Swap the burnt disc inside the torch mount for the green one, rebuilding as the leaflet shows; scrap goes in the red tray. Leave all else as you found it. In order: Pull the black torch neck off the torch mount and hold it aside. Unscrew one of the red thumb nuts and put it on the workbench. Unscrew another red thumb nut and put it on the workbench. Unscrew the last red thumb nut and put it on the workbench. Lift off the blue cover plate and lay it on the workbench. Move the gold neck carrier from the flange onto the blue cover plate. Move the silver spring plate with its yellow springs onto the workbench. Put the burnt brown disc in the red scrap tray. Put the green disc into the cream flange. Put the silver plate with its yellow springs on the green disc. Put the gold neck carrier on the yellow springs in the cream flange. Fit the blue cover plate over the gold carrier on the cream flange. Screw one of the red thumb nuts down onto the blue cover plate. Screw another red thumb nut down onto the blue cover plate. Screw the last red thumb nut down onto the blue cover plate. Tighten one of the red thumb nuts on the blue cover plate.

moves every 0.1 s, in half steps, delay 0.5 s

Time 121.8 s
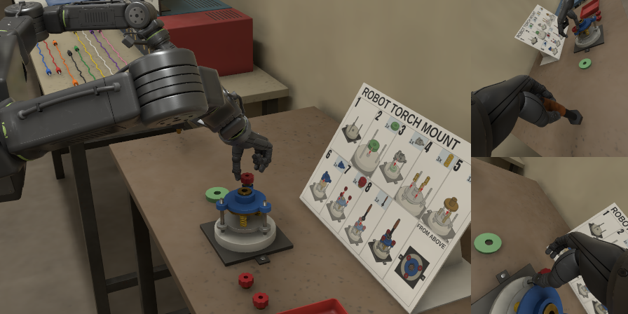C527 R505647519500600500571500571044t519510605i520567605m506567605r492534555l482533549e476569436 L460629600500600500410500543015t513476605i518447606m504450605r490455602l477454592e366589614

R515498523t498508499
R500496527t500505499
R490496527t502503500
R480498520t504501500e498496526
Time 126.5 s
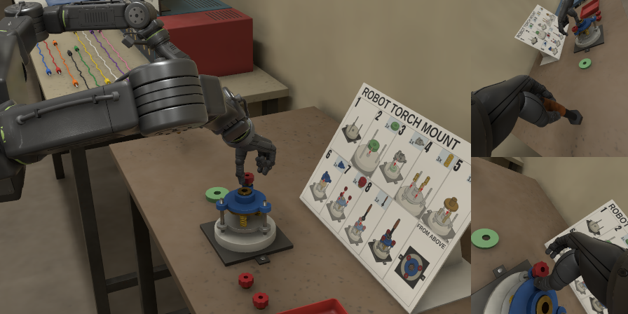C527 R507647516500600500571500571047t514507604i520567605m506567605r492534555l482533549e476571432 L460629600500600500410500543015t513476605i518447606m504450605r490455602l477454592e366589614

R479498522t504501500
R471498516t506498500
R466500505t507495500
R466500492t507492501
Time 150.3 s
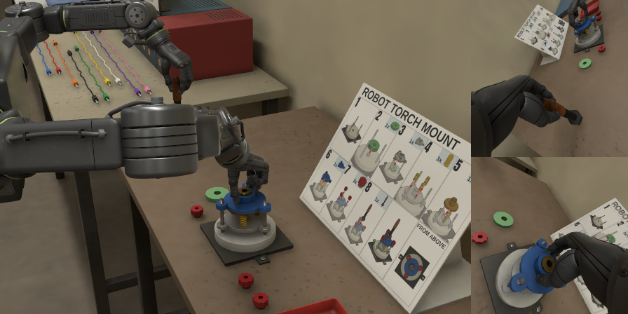C527 R502650502500600500561500580035t513514605i520561605m505562605r492534554l482533548e475578414 L460629600500600500410500543015t512476605i518448606m503450605r490455602l477454592e366589614

R498462496t500521495i498489497m500490496r500500498l500501498
R499464494t501523494i498488497m500489496r500501498
R504458491t501524494m500488496
R512456484r500501499l500501499e489474487
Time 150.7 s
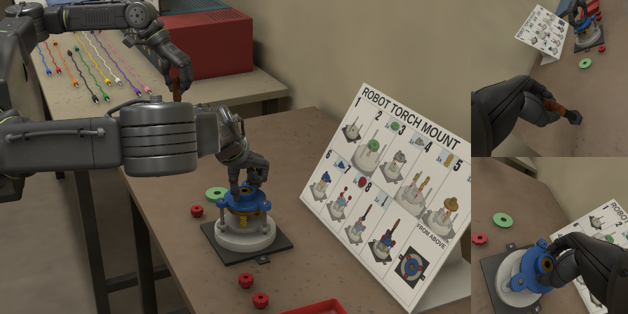C527 R502648502500600500561500580035t513514605i520561606m505562606r492533551l482533546e474577414 L460630600500600500410500543015t513476605i518447606m503450605r490455602l477454592e366589614

R528464469r500501499
R540478455
R553492442
R559502437
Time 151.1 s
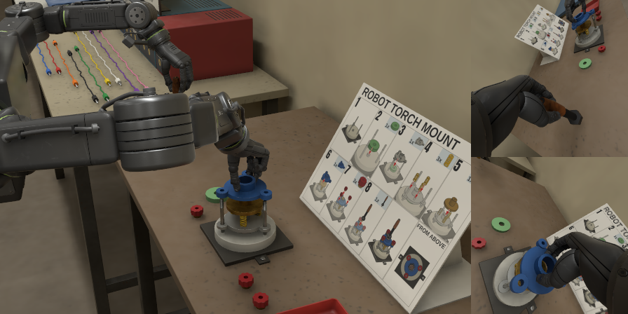C527 R502641502500600500561500580034t512514605i520561605m505561605r492534549l482534544e473574413 L460630600500600500410500543015t513476605i518447606m503450605r490455602l477454592e366589614

R565520431t502524494r499501499
R568536428
R559552434e499536482
R549558444e502532491
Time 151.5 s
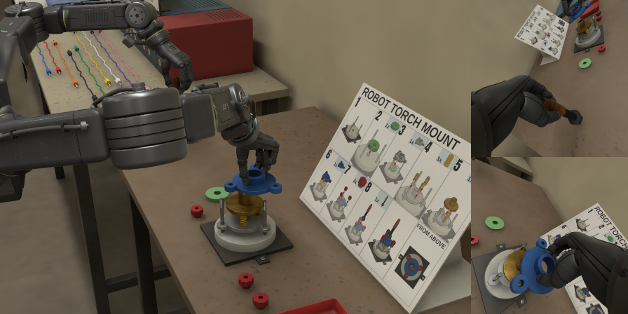C527 R508636496500600500561500580034t512514605i520561605m505561605r492535548l482535543e471571409 L460630600500600500410500543015t513476605i518447606m503450605r490455602l477454592e366589614

R539558454
R536556462
R532556464
R530556465
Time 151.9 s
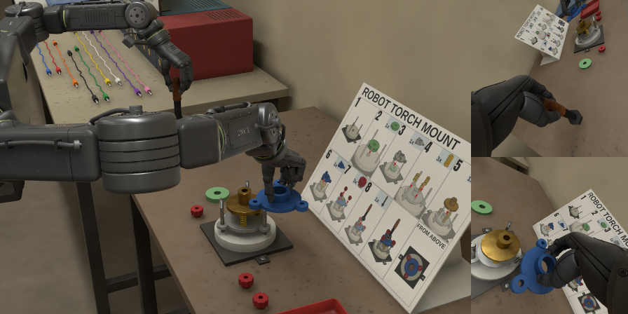C527 R520641484500600500560500580034t512514605i520561605m505561605r491536547l482535543e470576403 L460629600500600500410500543015t513476605i518447606m503450605r490455602l477454592e366589614

R529552467
R524548471
R517542477
R512538484
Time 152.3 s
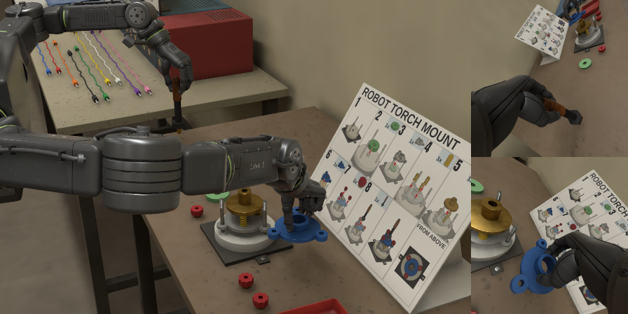C527 R527651477500600500560500580034t512514605i520561605m505561605r491536547l482535543e470582402 L460629600500600500410500543015t513476605i518447606m503450605r490455602l477454592e366590614

R507534490
R503532492
R501526496
R500520497
